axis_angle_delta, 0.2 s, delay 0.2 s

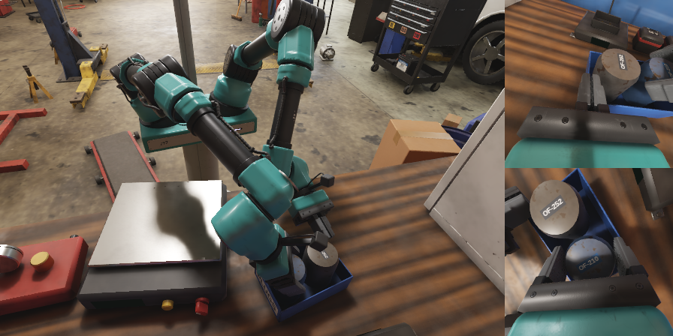R 857 30 901, 20 53 -83, 94 -34 0, 74. L 802 150 891, 95 7 -30, 8 -100 0, 2. Camera 1082 -161 1431, -69 29 -66, 36 93 3

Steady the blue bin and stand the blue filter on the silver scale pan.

right position: 0.0 0.0 4.3; gripper: 5.8
left position: 0.0 0.0 -0.2; rotation: 0.03 0.81 0.59 0.3; gripper: 0.0
